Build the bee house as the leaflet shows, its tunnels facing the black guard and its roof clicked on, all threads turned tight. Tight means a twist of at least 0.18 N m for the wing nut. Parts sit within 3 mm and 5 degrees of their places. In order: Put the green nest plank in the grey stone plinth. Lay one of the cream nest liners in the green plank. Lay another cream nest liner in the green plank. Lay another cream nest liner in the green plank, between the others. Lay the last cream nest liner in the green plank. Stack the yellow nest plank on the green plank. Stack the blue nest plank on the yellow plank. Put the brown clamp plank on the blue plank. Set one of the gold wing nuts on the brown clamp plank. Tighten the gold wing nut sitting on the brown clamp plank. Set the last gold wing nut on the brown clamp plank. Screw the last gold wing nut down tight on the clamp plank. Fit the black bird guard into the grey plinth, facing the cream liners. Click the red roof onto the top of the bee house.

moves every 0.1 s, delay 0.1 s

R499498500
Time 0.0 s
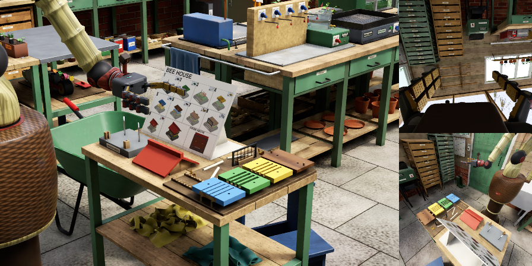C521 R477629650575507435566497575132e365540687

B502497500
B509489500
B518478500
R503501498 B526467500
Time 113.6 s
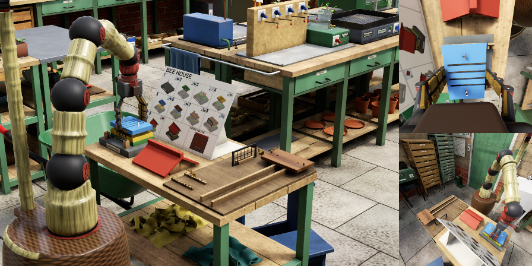C521 R431711822500600500426500433099e410600728

R500503499
R499504499
R499503499
hold
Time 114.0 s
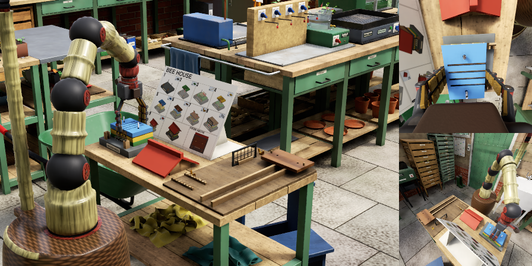C521 R431713822500600500426500433099e411601728

hold
R500498498500500500510
hold
hold
hold
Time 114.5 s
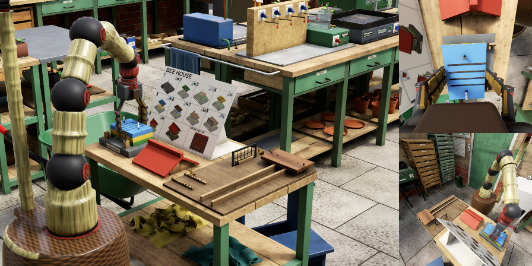C521 R431714822500600500426500433101e411601728

hold
hold
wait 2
R500489499502500500500
R502480498505500499503
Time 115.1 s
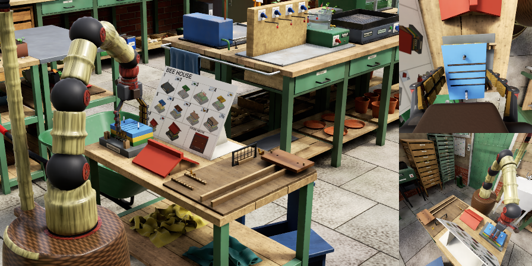C521 R431714822500600500426500433110e411601728

R509474492510500497500
R517476484515500496500
R530479476518500494500
R540482470518500493500
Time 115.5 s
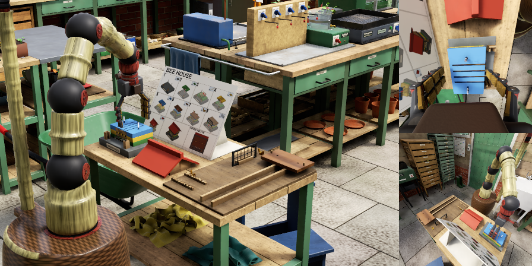C521 R434706820503599513426510434110e409595717

R548487466515500491500
R552491465513501490500
R554494465510501490500
R556495465508502490500
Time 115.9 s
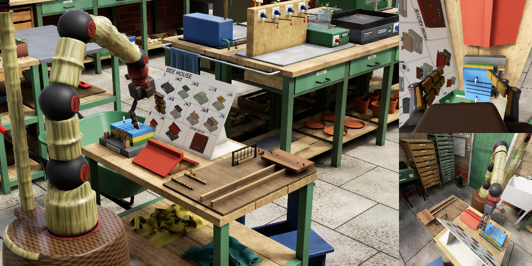C521 R453700807513593535428533439113e408590697

R557497466505502490500
R558498467503502490500
R558499469501502490500
R559500470499502491500
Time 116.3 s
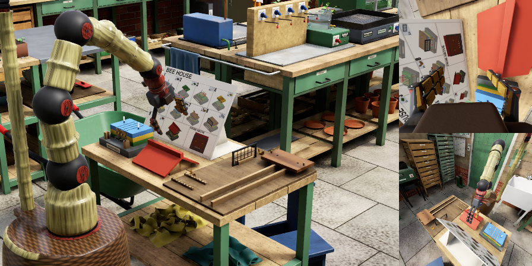C521 R476699795525587543432548444113e408589688

R559501471498502492500
R561502472497503493500
R561503473495503494500
R561503474494502496500
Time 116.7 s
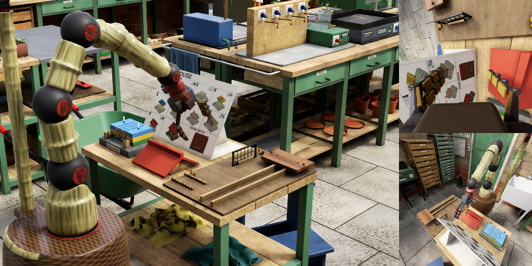C521 R500700784535584541436554445112e413590689

R562503475494502498500
R562504476493502499500
R562506477492502500500
R562507479492502502500
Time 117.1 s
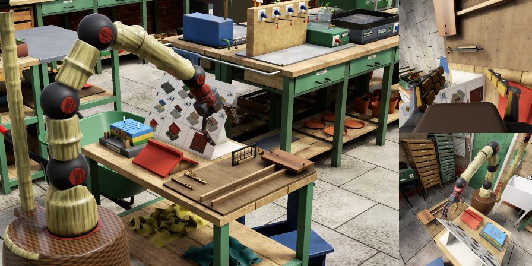C521 R524702774539586533437551442113e425593694

R562507481492502504500
R562508482491501506500
R562510484491500508500
R561512485491501510500
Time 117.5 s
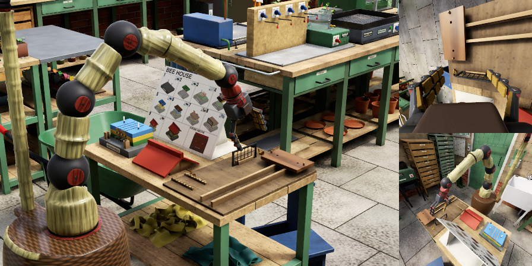C521 R549705767534591523433540438113e444600701

R554512488491501511500
R545512491492500511500
R536512494493500512500
R529514495493500513500
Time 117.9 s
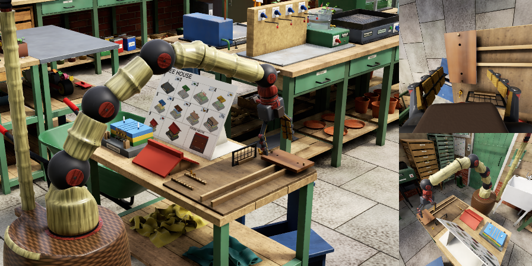C521 R572711763519598510428521434113e468617709

R521516497493500512500
R511517498495500509500e534556514
R502513500498500505500
hold
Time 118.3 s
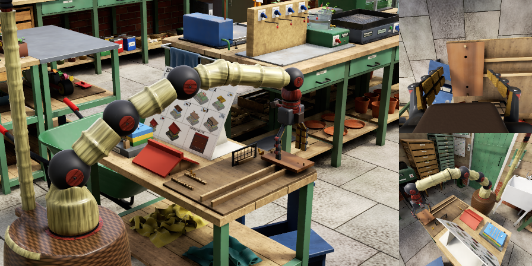C521 R582718761502600501426502433113e486638715

R497499500500500500500
hold
hold
hold
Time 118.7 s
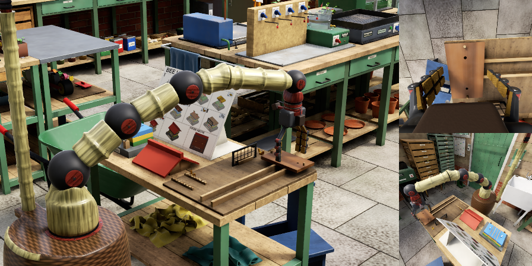C521 R581719761500600501426500433112e487641715

hold
R498497500
R497497500
R497497500
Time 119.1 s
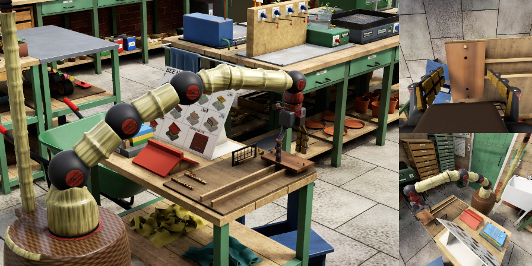C521 R582719761500600501426500433113e487641715

hold
hold
R498499500
hold
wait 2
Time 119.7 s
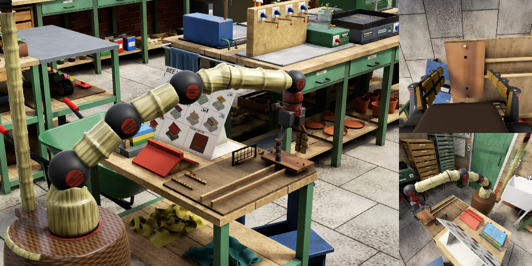C521 R581719761500600501426500433113e487641715

R495502501
R493506503499501499500
R494509503
R497507502
R498504500
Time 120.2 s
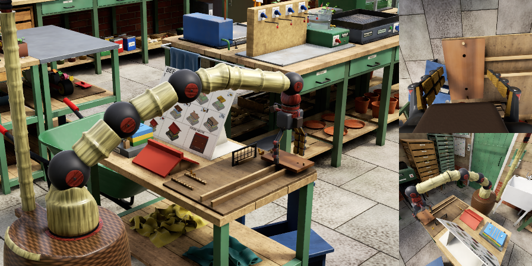C521 R580722762501600500425500434113e486640716

hold
hold
R499498499500500500478
hold
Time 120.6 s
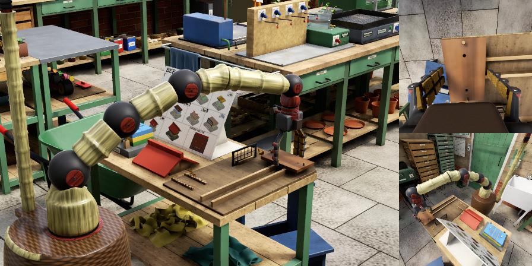C521 R580723762501600500425500434113e486640716

hold
R498498500
hold
hold
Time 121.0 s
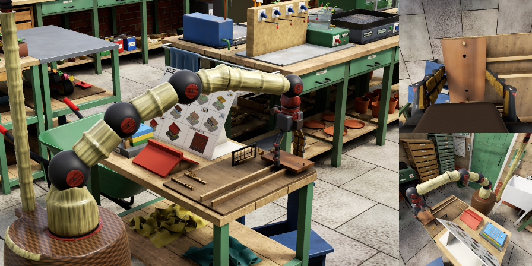C521 R580723762500600500425500434101e486641716

hold
hold
hold
hold
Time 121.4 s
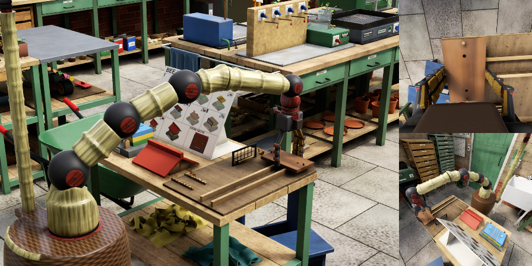C521 R580723762500600500425500434099e486641716

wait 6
R498485499
R495472499
R480461499
R461461498
R445466499
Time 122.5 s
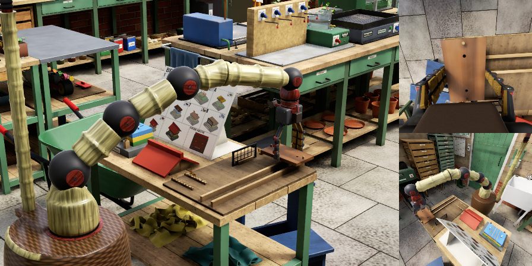C521 R578715762500600500425500434099e483635715

R438472500
R435481502
R436485504
R435487507
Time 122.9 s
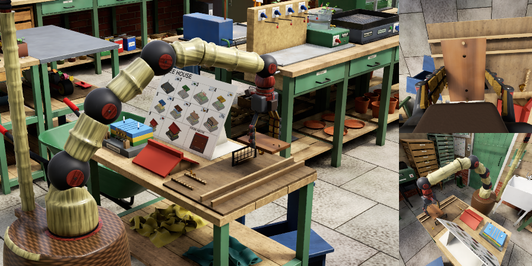C521 R554704762502600500425501434099e464614710

R435488509
R435488511
R435490512
R436491514
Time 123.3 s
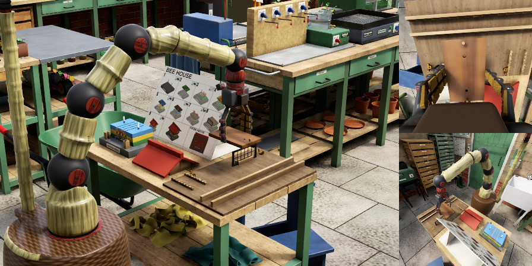C521 R528700765502600500425501434099e445601706

R436492516
R437492519
R438493522
R439494524
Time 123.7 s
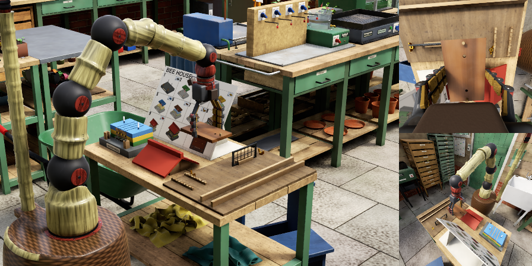C521 R502698771502600500425501434099e429594702

R440495526
R441495528
R442496531
R444496535
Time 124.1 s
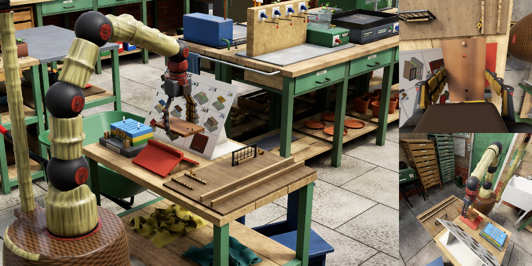C521 R478696781501600500425501434099e419592701

R446498537
R448499540
R451501543
R456503545
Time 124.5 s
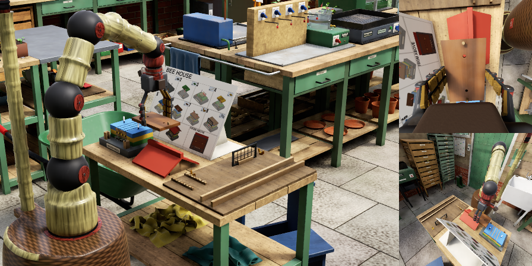C521 R455696795501600499425500434099e413592706

R462506543500500501500
R473509534
R483510522
R493506510
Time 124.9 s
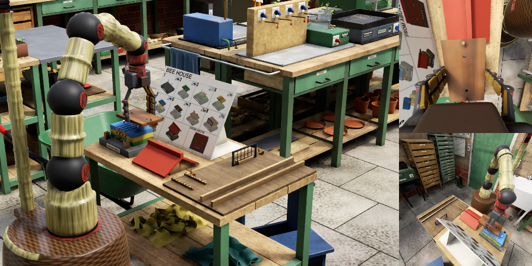C521 R440699811501600498425500433099e411596717

hold
R500498500
hold
hold
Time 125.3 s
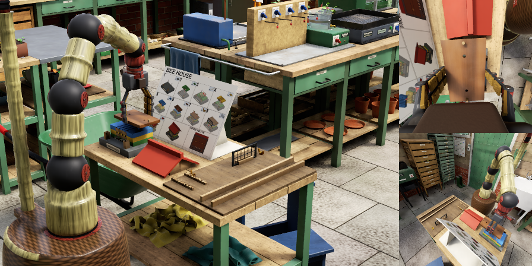C521 R438701814500600499425500434099e411597719

hold
R500498499
R501499498
R502499498
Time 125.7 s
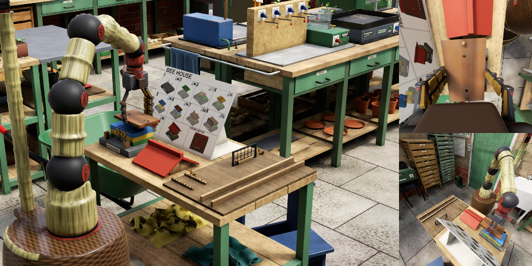C521 R438701814500600499425500434099e411597719

hold
hold
hold
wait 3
R495498504
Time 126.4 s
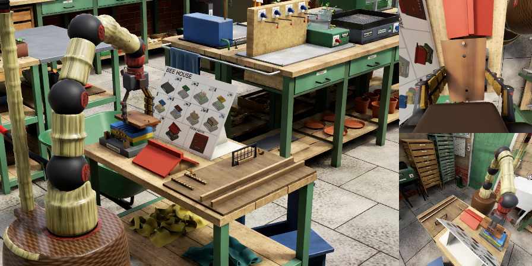C521 R438701814500600499425500434099e411597719

R489498510
R485499515
R485499516501499500500
R488500512
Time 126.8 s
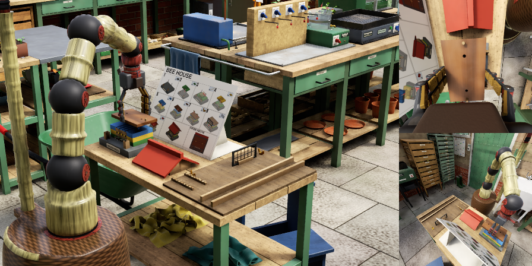C521 R434701819500600499425500434099e411598722

R492499508
R496499503
hold
hold
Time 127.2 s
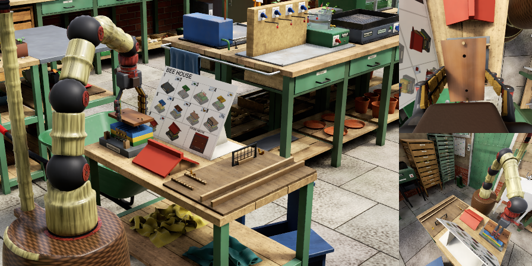C521 R431702822500600500426500433099e410599725

hold
R500499499
R500502499
R500504499
R500504498
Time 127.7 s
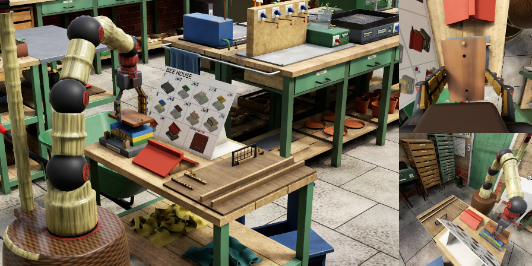C521 R431703822500600500426500433099e410599725

R499504498
R499504498
R500504498
R500504499
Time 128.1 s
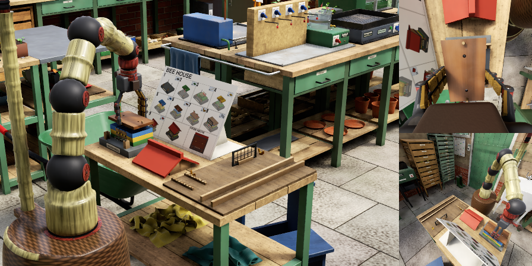C521 R431705822500600500426500433099e410600726

R500503499
hold
hold
hold
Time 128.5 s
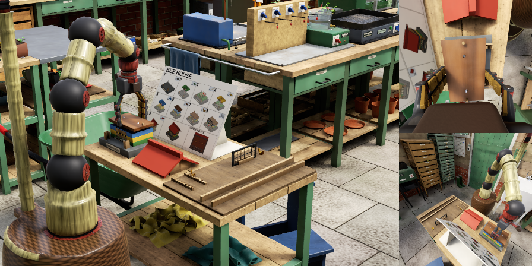C521 R431707822500600500426500433099e410600726

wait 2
R500498498500501501500
hold
R500500498
R500502498
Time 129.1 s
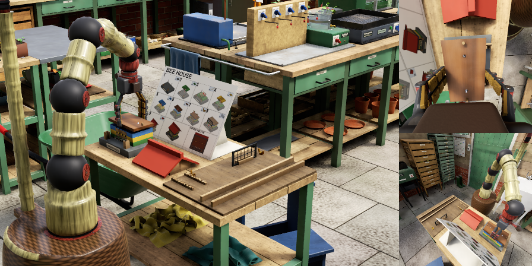C521 R431707822499600500425499434099e410600726

R500503498
R500502499
R500498499
hold
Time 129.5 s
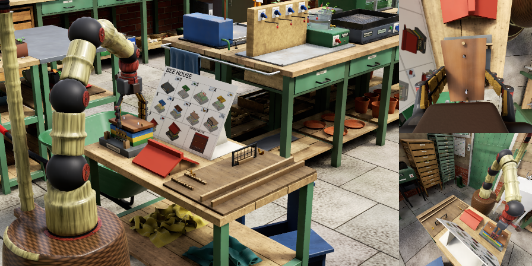C521 R431708822500600499425499434099e410601727

hold
hold
hold
hold
hold
